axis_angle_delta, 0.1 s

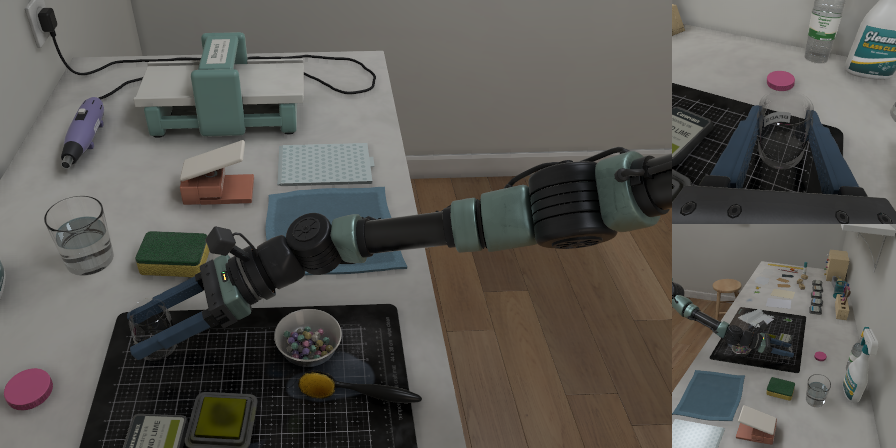R 641 366 53, 46 81 -35, 87 -50 -1, 47. Camera 106 581 676, 52 -55 -65, -73 -68 -1

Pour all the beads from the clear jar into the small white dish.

position: 0.1 0.1 -1.0; rotation: -0.05 -1.00 -0.03 0.4; gripper: 4.4
